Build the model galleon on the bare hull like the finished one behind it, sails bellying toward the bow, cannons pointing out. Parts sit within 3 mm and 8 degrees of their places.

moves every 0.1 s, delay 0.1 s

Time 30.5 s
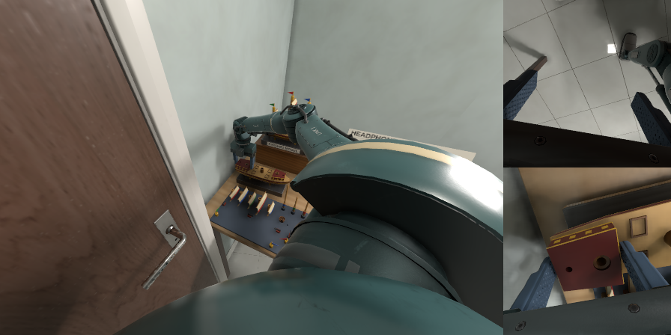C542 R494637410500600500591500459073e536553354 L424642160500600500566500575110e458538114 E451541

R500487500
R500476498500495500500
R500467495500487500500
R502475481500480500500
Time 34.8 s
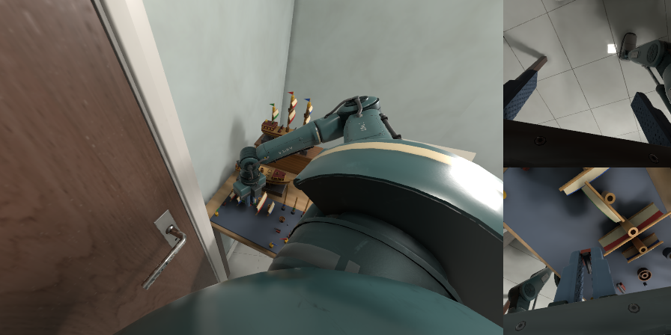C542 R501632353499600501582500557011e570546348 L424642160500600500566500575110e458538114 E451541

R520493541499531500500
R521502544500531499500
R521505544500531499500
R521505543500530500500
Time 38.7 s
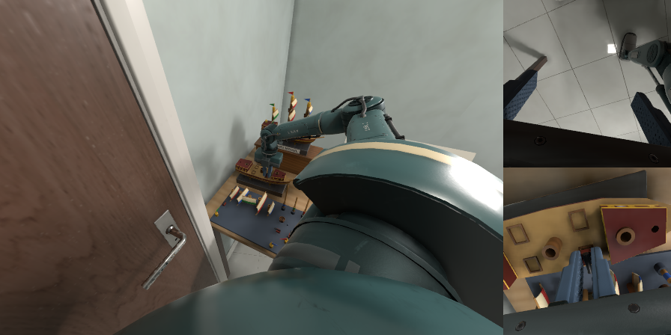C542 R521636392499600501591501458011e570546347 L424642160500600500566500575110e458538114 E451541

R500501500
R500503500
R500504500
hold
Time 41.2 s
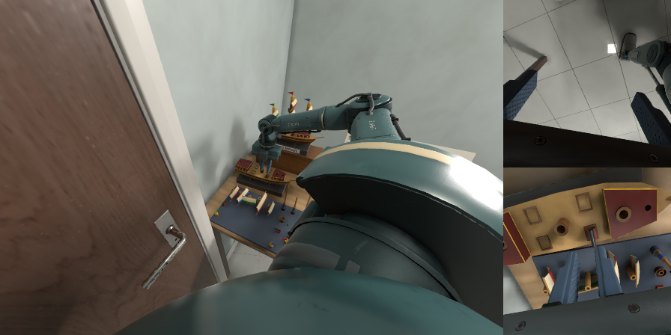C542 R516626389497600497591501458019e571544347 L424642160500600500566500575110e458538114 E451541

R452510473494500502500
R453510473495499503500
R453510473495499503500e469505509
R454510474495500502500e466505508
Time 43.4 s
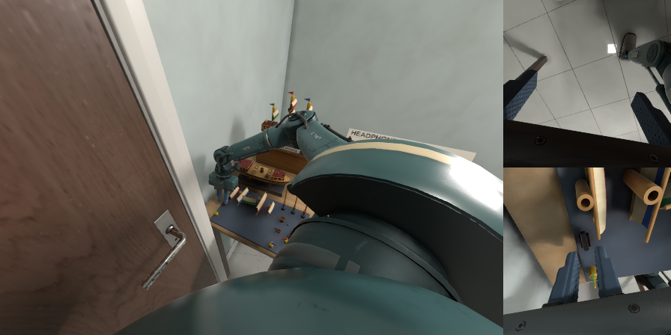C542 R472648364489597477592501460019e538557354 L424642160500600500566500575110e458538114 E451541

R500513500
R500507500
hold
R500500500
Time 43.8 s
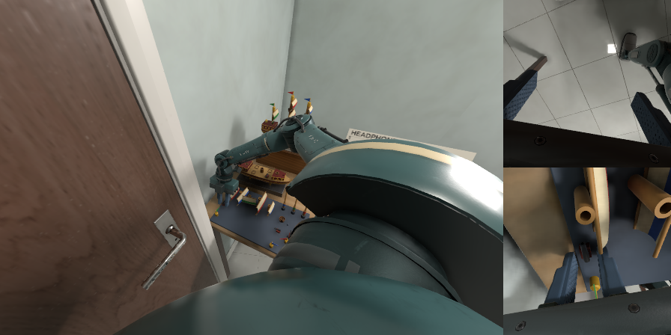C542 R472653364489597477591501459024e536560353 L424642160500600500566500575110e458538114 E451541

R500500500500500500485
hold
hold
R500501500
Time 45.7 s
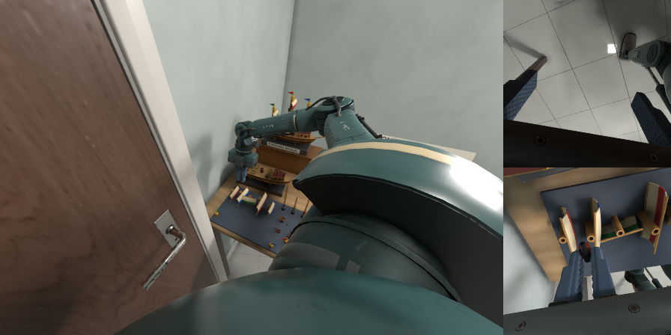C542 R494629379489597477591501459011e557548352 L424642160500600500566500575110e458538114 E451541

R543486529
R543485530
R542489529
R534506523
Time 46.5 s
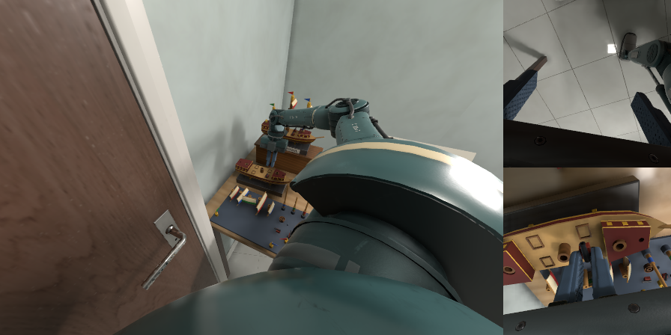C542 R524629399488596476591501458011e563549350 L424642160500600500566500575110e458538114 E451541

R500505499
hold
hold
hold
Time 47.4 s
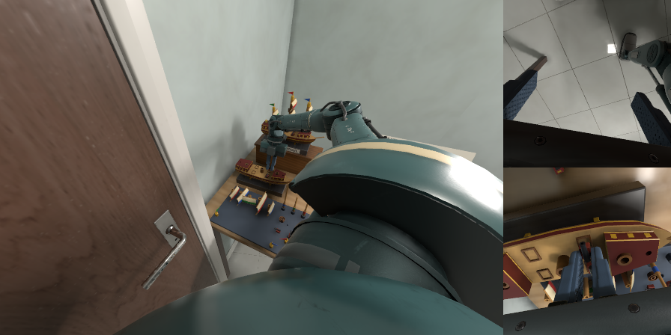C542 R524634400489597477591501458011e561550351 L424642160500600500566500575110e458538114 E451541

R500504500
R500504500
R500504500
R500504500
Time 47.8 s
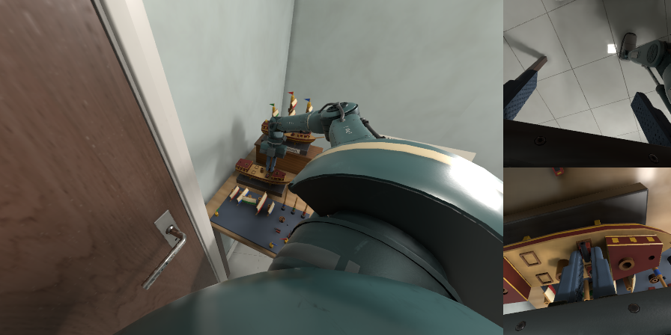C542 R524636400489597477591501458011e560551351 L424642160500600500566500575110e458538114 E451541

R500504500500499500500
hold
R500500500500500500500
hold
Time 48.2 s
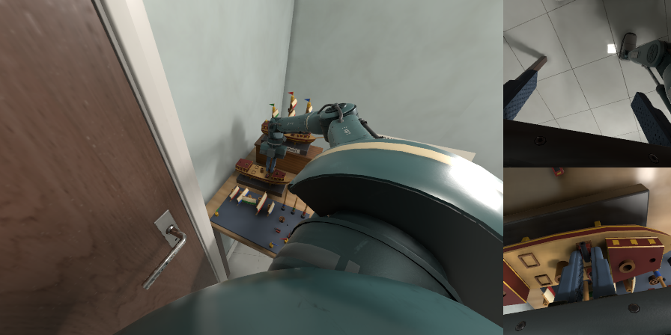C541 R524636400489597477591501459011e559552351 L424642161500600500566500575110e458538114 E451541

hold
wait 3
R500500500500500500508
hold
hold
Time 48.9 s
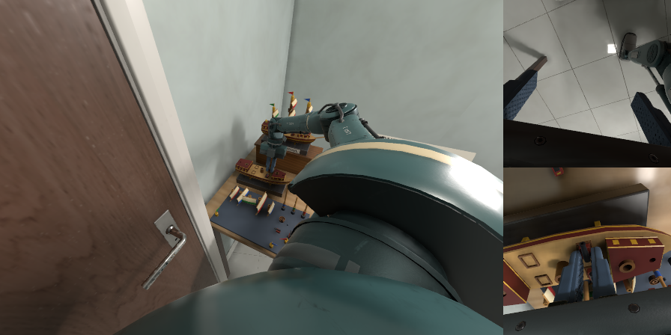C542 R524636400489597477591501459013e560551351 L424642160500600500566500575110e458538114 E451541

hold
R500496500
R500489500
R499479497501499499500
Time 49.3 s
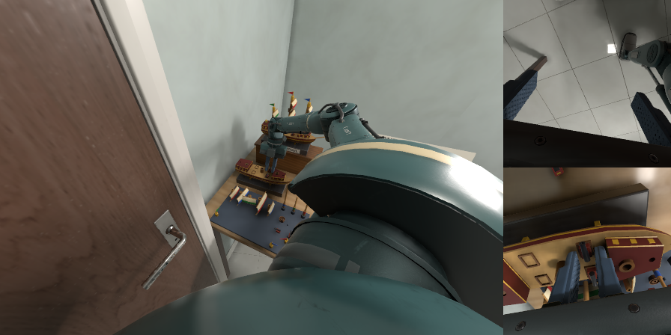C542 R524636400489597477591501459019e560551351 L424642160500600500566500575110e458538114 E451541

R499471491502499499500
R496476478503498499500
R494492463503498498500
R492504453503498498505
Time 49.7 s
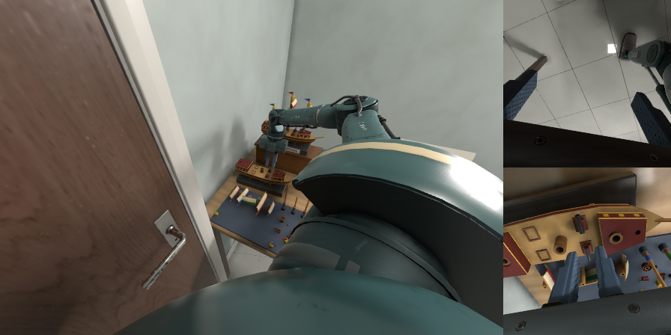C542 R523625395490597480592501461019e569546348 L424642160500600500566500575110e458538114 E451541

R492507450504498499500
R494507450504498499500
R498507450503498499500
R505508449503497499500
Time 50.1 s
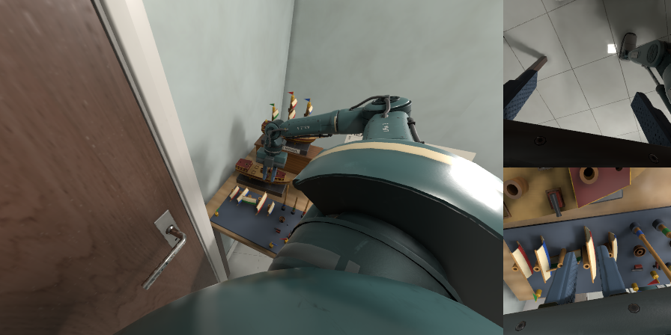C542 R520628374494599486593501463024e580544342 L424642160500600500566500575110e458538114 E451541

R513507452503497499500
R520507454503498499500
R526507456503498498500e526494476
R529507458503498498500e526494474
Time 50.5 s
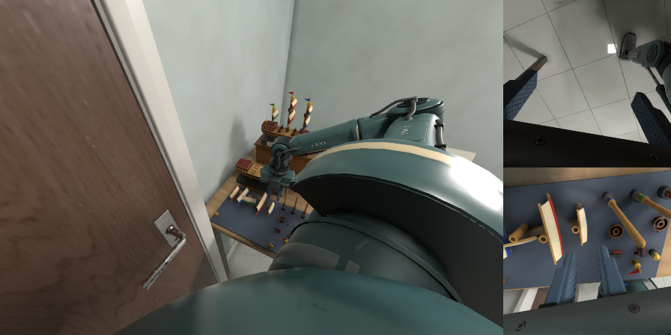C542 R525631352496600492594501467024e590542333 L424642160500600500566500575110e458538114 E451541

R530507459504498499500e524492471
R524515466504497499500e515493482
R517530476503497499500
R509535488502498499500
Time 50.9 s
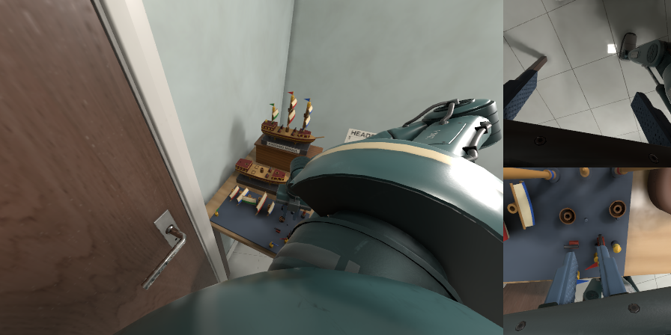C541 R537636335498600498595501470024e599539323 L424642161500600500566500575110e458538114 E451541

R504530496501499499500
R501518499
R500507500
hold
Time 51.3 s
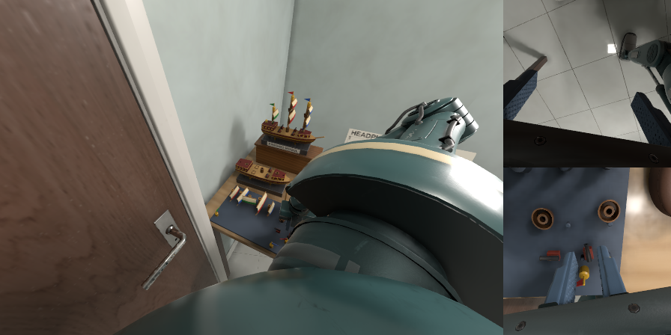C542 R540648331499600500596501472024e595541329 L424642160500600500566500575110e458538114 E451541

hold
R500505501501502500500
R500510500501505500500
R500512500500504500500
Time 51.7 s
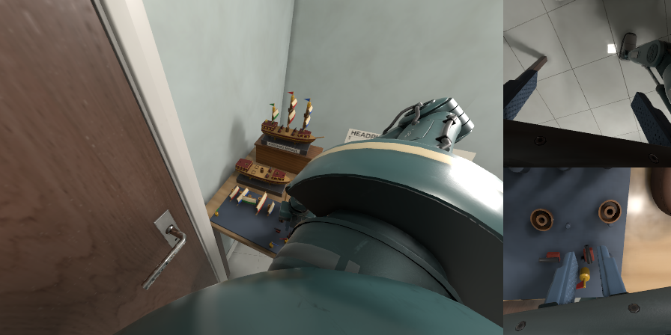C542 R540649332499600501596501471024e594542330 L424642160500600500566500575110e458538114 E451541

R500511500
R500509500500501500500
R500505500
R500502500
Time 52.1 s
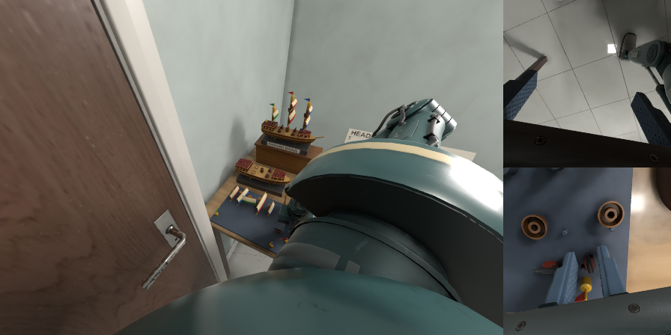C542 R540654332499600501594501467024e590544333 L424642160500600500566500575110e458538114 E451541

hold
hold
R500500500500500500485
hold
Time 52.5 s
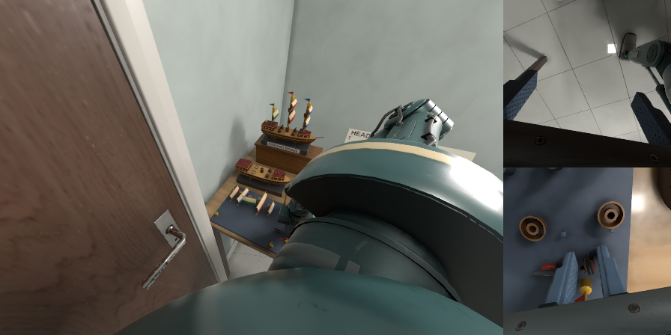C542 R540655332499600501594501466024e590544334 L424642160500600500566500575110e458538114 E451541

hold
hold
hold
hold
R500492500500500500497
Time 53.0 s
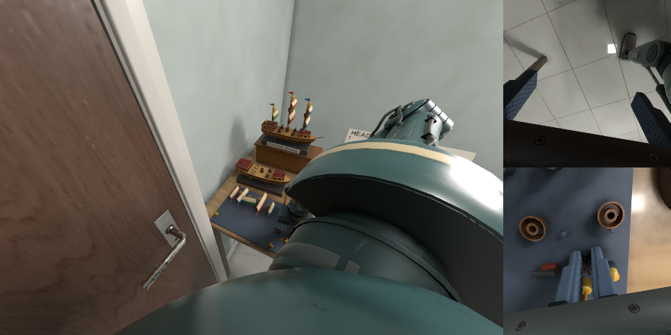C542 R540655332499600501594501466011e590544334 L424642160500600500566500575110e458538114 E451541

R500483500
R500471501e515487484 Le500500501
R497462504500501500500
R488466515
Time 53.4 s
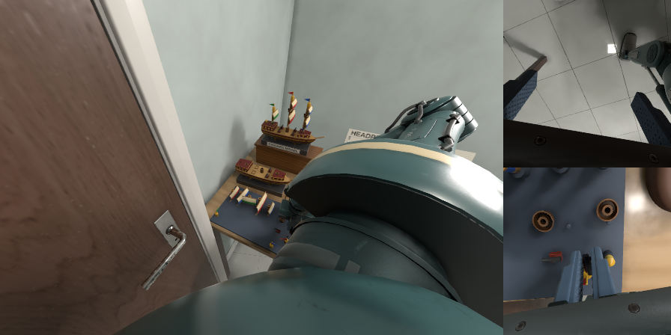C542 R540645332499600501594501466011e595541329 L424642160500600500566500575110e458539114 E451541

R476475528500501500500
R470484535
R467490538500501500500
R466493540500502500500
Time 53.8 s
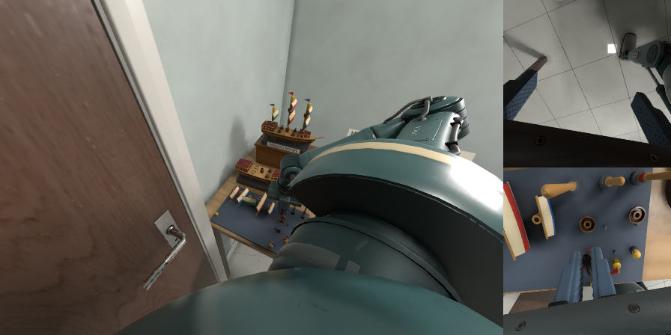C542 R529635344499600501594501465011e594540330 L424642160500600500566500575110e458539114 E451541

R467494540
R470493543500501500500
R475493545500501500500
R481493548
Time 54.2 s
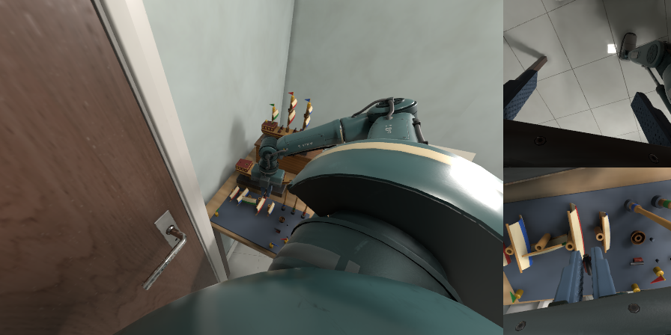C542 R516632363500600500593500463011e582545340 L424642160500600500566500575110e458539114 E451541

R487493550501501500500
R493493551501502500500
R498493552
R499493552501501500500e476499511
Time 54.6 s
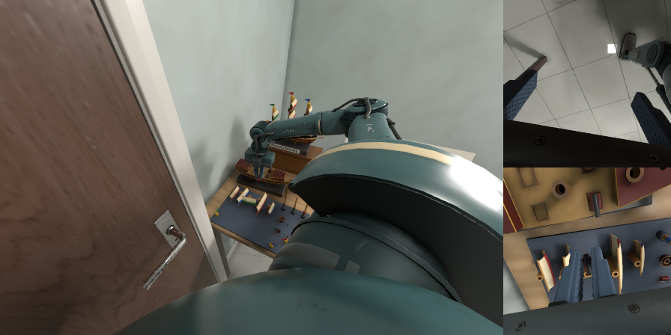C542 R511628385500600500592500461011e571547347 L424642160500600500566500575110e458539114 E451541

R500495551501502500500
R500500548
R500508541
R500516523501501500500
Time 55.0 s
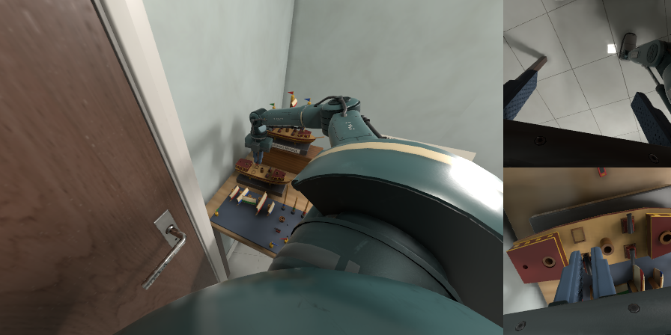C542 R510627407499600500591501459011e558548352 L424642161500600500566500575110e458538114 E451541

R501520507
R502514501
hold
hold
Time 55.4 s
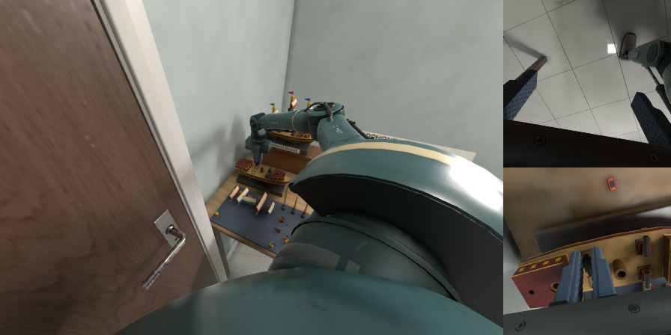C542 R511633411499600501591501458011e552552353 L424642160500600500566500575110e458538114 E451541

hold
R500500500
R500502500
R500504500
R500505500
R500505500
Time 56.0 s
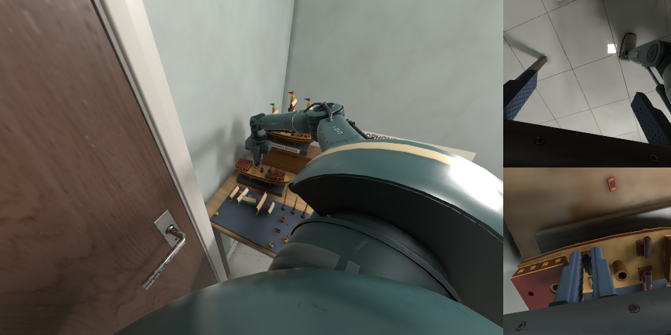C542 R511634411499600501591501458011e551552353 L424642160500600500566500575110e458538114 E451541

R500505500
R500504500
R500504500
R500504500
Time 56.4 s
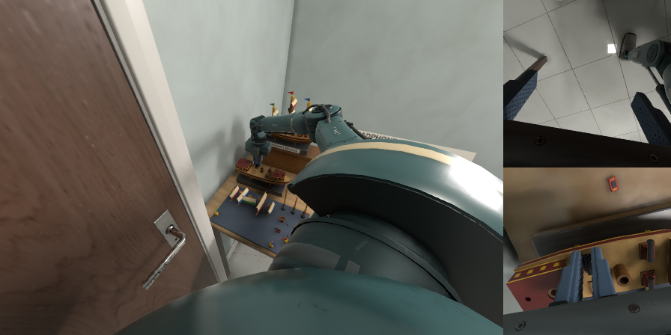C542 R511636411499600501591501458011e551553353 L424642160500600500566500575110e458538114 E451541

hold
R500502500
hold
R500500500
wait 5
R500500500500500500508
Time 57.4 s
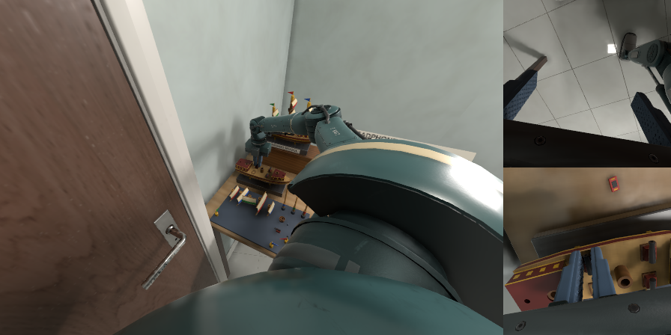C542 R511637411499600501591501458011e550553353 L424642160500600500566500575110e458538114 E451541

hold
hold
hold
R500499500
R500492500
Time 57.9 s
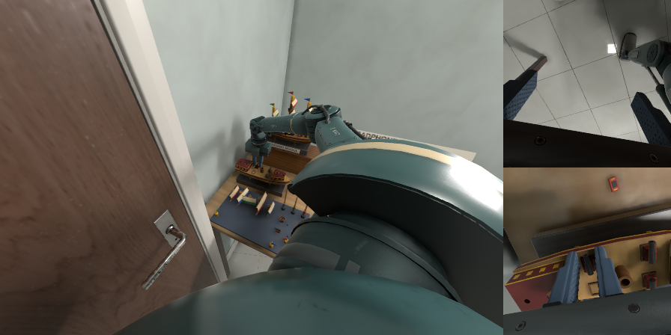C542 R511637411499600501591501458019e550553353 L424642160500600500566500575110e458538114 E451541

R500483500
R500470498498504501500
R501461493495509502500
R508466479494512503500
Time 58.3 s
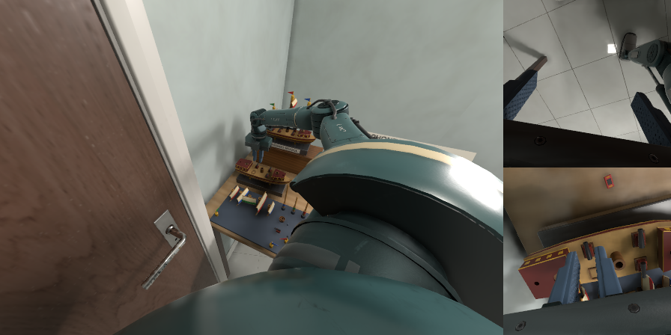C542 R511627410498600499589501454019e553550353 L424642160500600500566500575110e458538114 E451541

R514476464494513504505
R519485454493513504500
R520491449493513504500
R519495449494513505500
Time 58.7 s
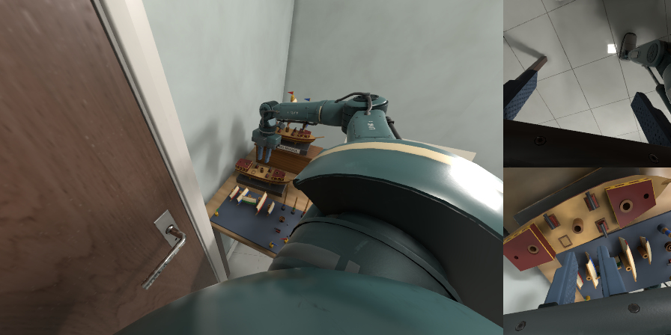C542 R517617394491599491578501438024e570545348 L424642160500600500566500575110e458538114 E451541

R519495449494513505500
R519495449494513505500
R519495450494513506500
R519495450495513506500e538494460
